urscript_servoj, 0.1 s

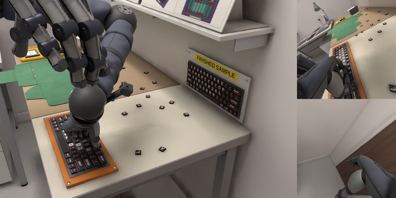R joints 110 13 -81 96 -106 97 -100, 517 34 386, 0 0 -100, 100 0 0, 96, tips 15 -12 123, 21 106 124, 4 106 125, -13 107 122, -28 104 102. L joints 66 51 -96 117 87 -105 -128, 311 273 30, 5 13 -99, 93 -36 0, 4, tips 18 -33 107, 19 -59 108, 6 -45 64, -10 -42 58, -22 -41 52. Torso joints 752. Base. Camera 747 -151 485, -46 75 -47, 85 52 0
servoj([1.9140, 0.2322, -1.4071, 1.6789, -1.8552, 1.6903, -1.7366]) # right
rq_move(0) # right
set_thumb([0.015, -0.012, 0.123]) # right
set_index([0.021, 0.106, 0.124]) # right
set_middle([0.004, 0.106, 0.125]) # right
set_ring([-0.013, 0.107, 0.122]) # right
set_little([-0.028, 0.104, 0.102]) # right
servoj([1.1469, 0.8899, -1.6769, 2.0376, 1.5230, -1.8381, -2.2427]) # left
rq_move(244) # left
set_thumb([0.018, -0.033, 0.107]) # left
set_index([0.019, -0.059, 0.108]) # left
set_middle([0.006, -0.045, 0.064]) # left
set_ring([-0.010, -0.042, 0.058]) # left
set_little([-0.022, -0.041, 0.052]) # left
set_torso([0.752])
set_base([0.000, 0.000, 0.0000])

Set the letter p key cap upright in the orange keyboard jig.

servoj([1.9147, 0.2303, -1.4067, 1.6774, -1.8547, 1.6908, -1.7364]) # right
servoj([1.2075, 0.8438, -1.7986, 2.0797, 1.4778, -1.8108, -2.2984]) # left
rq_move(254) # left
set_thumb([0.018, -0.035, 0.105]) # left
set_index([0.019, -0.055, 0.106]) # left
set_middle([0.006, -0.044, 0.065]) # left
set_little([-0.021, -0.040, 0.053]) # left
set_base([0.000, 0.000, -0.0001])
